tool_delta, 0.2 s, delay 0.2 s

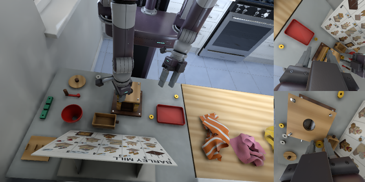R 4 573 345, 0 100 1, 45 1 -89, 33. L 214 493 382, -16 86 -48, -90 -32 -29, 55. Base. Camera 716, 12 83 55, 99 -15 0

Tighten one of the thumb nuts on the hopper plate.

R500500500500500414500 L500500500 B500500500
